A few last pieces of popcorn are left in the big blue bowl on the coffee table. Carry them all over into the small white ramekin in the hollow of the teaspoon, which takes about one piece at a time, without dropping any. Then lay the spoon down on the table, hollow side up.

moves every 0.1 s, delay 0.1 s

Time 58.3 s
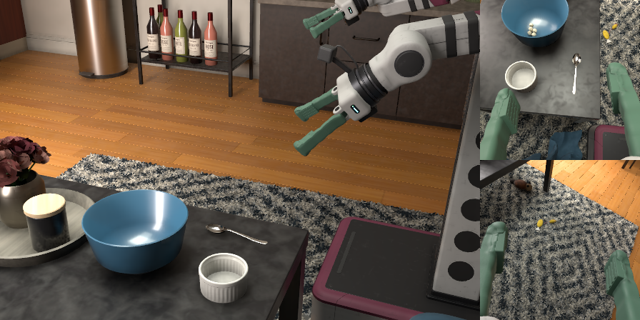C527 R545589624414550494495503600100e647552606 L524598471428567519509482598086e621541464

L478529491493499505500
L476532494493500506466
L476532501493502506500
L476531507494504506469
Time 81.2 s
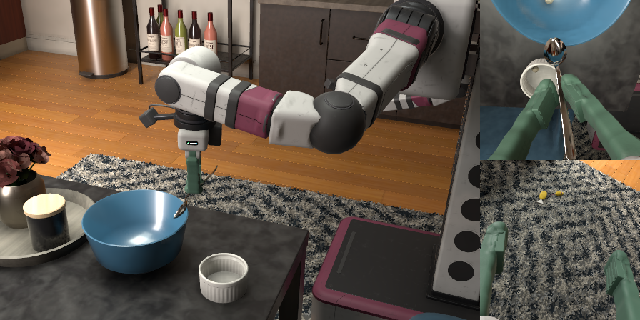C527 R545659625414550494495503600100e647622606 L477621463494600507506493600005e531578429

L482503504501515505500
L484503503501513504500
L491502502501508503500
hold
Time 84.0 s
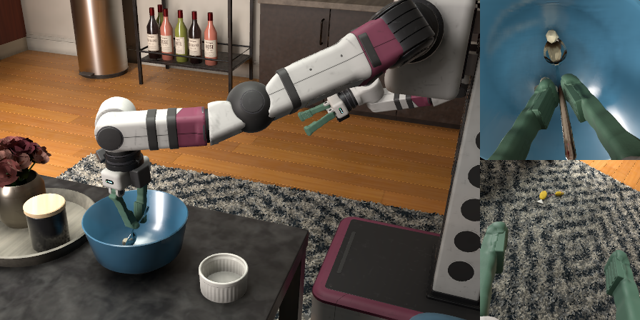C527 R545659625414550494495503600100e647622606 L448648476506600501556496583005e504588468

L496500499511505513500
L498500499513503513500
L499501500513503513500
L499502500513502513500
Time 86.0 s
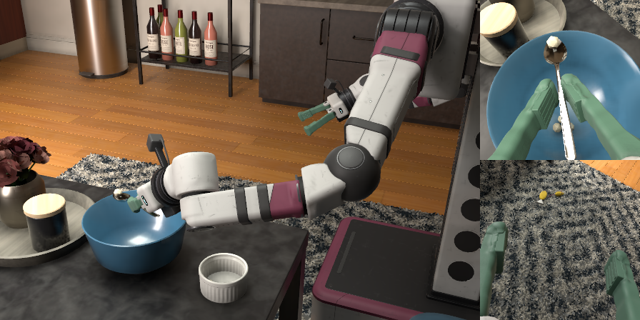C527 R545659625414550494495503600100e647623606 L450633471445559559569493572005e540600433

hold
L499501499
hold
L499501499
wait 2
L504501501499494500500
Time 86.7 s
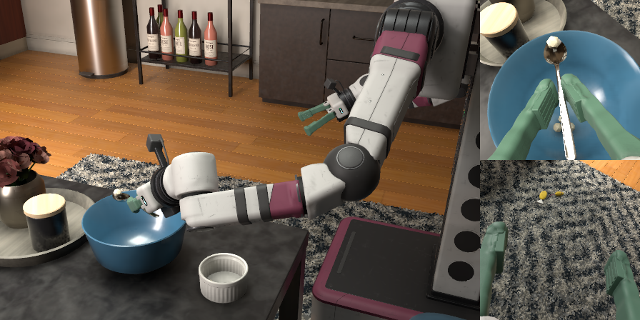C527 R545659625414550494495503600100e647623606 L450633471445559559569493572005e540600434

L509500502499488499500
L513499503499485498500
L512499504498484497500
L511499504499486497500
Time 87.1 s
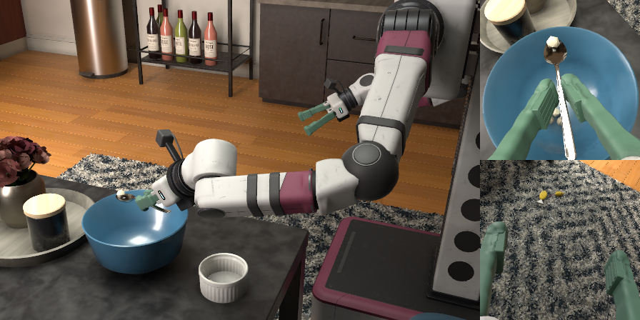C527 R545659625414550494495503600100e647623606 L455633472436562546554493584005e545597429

L509499504500487497500
L509500504499487497500
L509500504499487497500
L509500504500486497500
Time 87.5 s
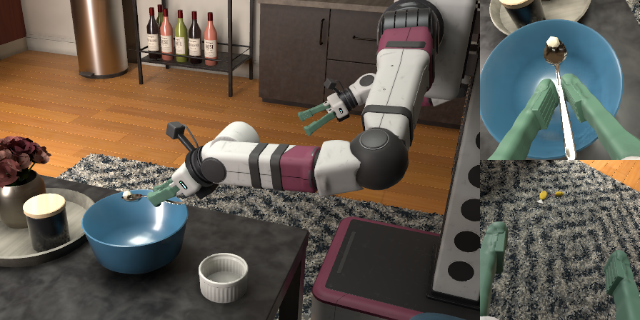C527 R545659625414550494495503600100e646623606 L459632474430565531536493593005e547590425

L509499503499485497500
L510498502499483496500
L513499501500482496500
L518499497500483496500
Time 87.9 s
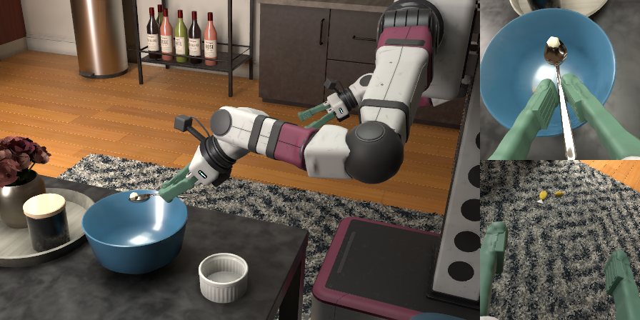C527 R545659625414550494495503600100e647623606 L464631475428568513512493599005e545587425

L524498493500484496500
L530499487500485496500
L535499482500487496500
L537500480500488496500
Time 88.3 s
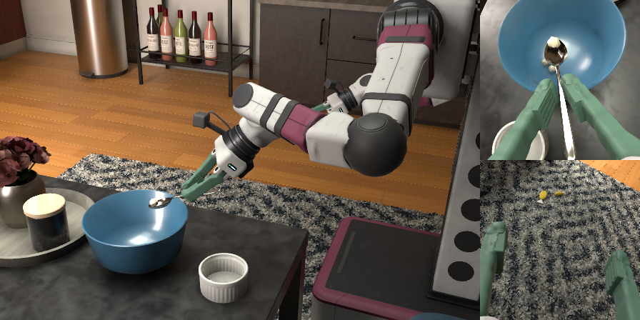C527 R545659625414550494495503600100e647623606 L476629471430572497488493599005e545584423

L537501480500488496500
L537503480501488495500
L536506480501488495500
L532514482501488494500
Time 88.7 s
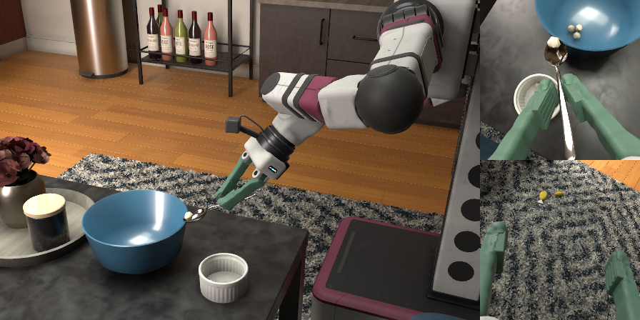C527 R545659625414550494495503600100e646623606 L492629462435575486470493595005e547565420

L527523484502490493500
L518530489503493493500
L509533494503496492500
L503529498503498490500
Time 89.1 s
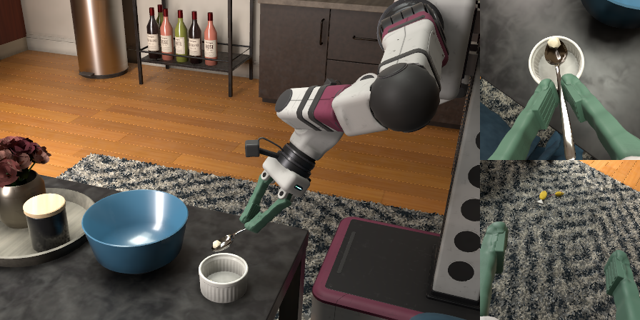C527 R545659625414550494495503600100e647623606 L502638456445581481458493590005e551564418

L498521500505499487500
L496513500507500485500
L496505499507500484500
L495500499507500483500
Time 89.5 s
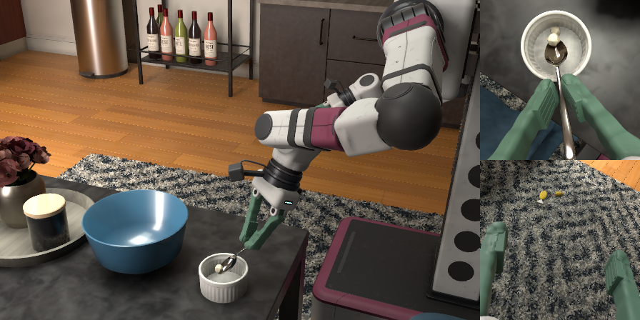C527 R545659625414550494495503600100e647622606 L502645455463592487455494589005e553571418

L493498499507500484500
L493498499508500484500
L493498499508500484500
L493497499507500485500
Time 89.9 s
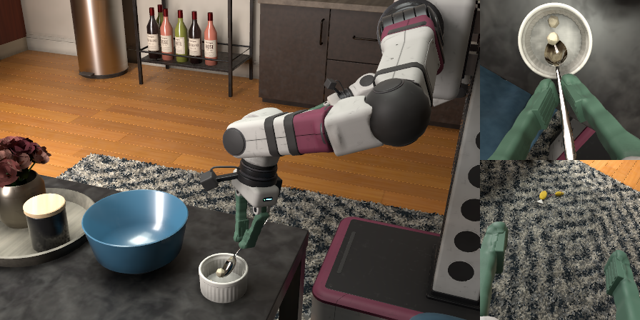C527 R545659625414550494495503600100e647623606 L500644454488599498454496589005e550570419

L495494499506500486500
L497490500504500491500
L497486501
L497480501500500499500
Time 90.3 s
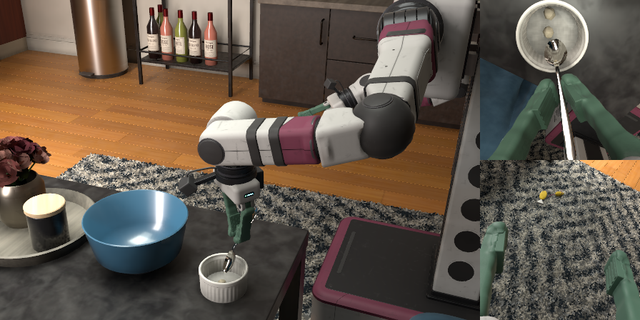C527 R545659625414550494495503600100e647623606 L498639453505600506453496588005e546575421

L495475503500501500500
L490471505500503500500
L485469506500506501500
L481475507499511503500
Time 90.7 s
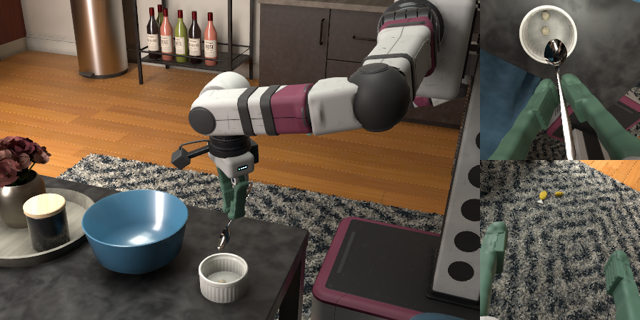C527 R545659625414550494495503600100e646623606 L495627455505600506456496590005e543565421

L479485507498516504500
L478493506499517505500
L480498506499517505500
L481500505499517505500
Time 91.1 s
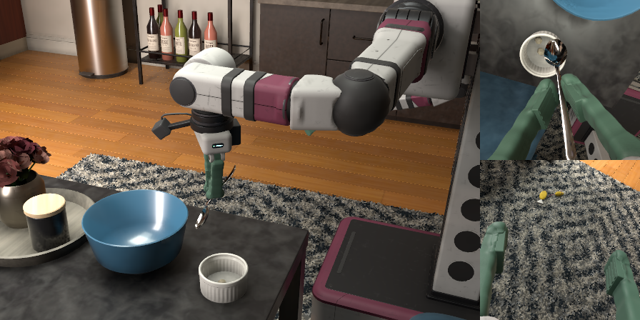C527 R545659625414550494495503600100e647623606 L486620457500600504479496598005e537568424

L481502504500517506500
L481504503500517506500
L481504503500517506500
L480503503501517506500
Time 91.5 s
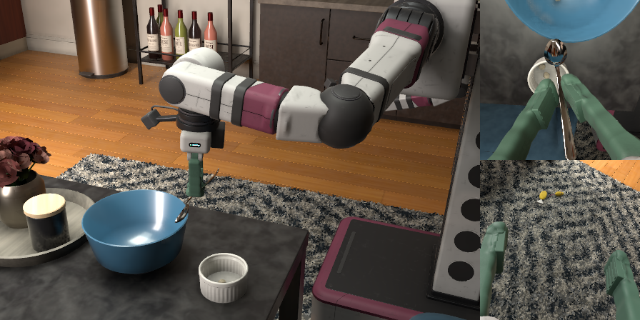C527 R545659625414550494495503600100e647622606 L478620459493600505506496600005e533574427

L480503503502517506500
L481504502501515505500
L484503501501512504500
L491502501501507503500
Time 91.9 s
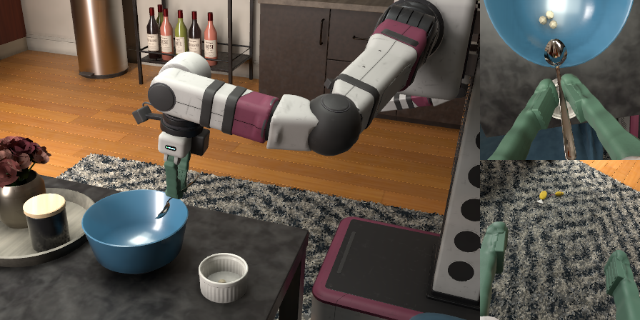C527 R545659625414550494495503600100e647622606 L469621460487599509530495595005e530579430

hold
hold
hold
hold
L495506500494500496500
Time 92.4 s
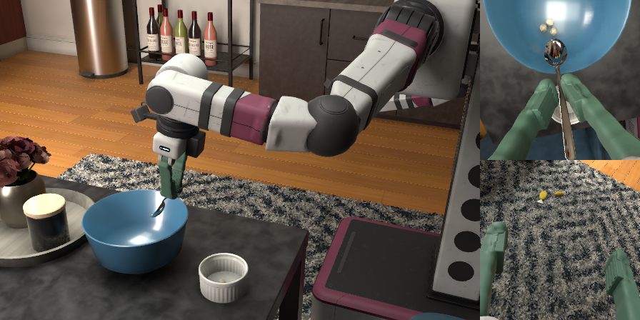C527 R545659625414550494495503600100e647623606 L468622460485598510534495594005e530579430

L490511500488500492500
L487516501487500489500
L487519501487500488500
L487526500488502488500
